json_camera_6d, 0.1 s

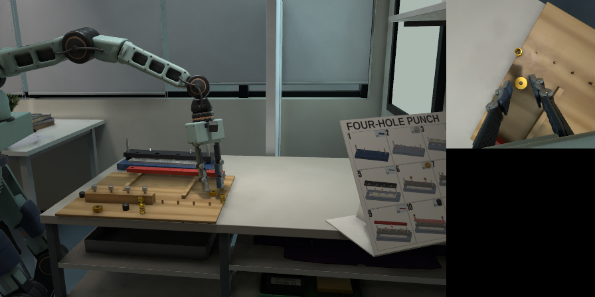R -31 101 1186, 14 99 8, -81 16 -56, 40. Base. Camera 439, -2 -97 -25
{"arm": {"position": [-0.031, 0.101, 1.186], "rotation": [0.569, -0.010, -0.822, -0.810, 0.163, -0.563], "gripper": 0.040}, "base": [0.000, 0.000, 0.000]}

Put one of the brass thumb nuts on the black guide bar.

{"arm": {"position": [-0.030, 0.109, 1.187], "rotation": [0.569, -0.012, -0.823, -0.810, 0.164, -0.562], "gripper": 0.040}, "base": [0.000, 0.000, 0.000]}
